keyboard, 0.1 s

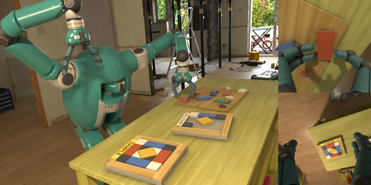R -231 142 895, 0 100 0, 77 0 64, 126, tips 0 -75 146, 12 74 147, -12 74 147. L 221 434 1304, 0 100 0, -94 0 34, 42, tips 0 30 130, 12 -29 131, -12 -29 131. Base. Camera 468, -3 28 96, 99 10 0

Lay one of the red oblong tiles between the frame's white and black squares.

L> f4 x1
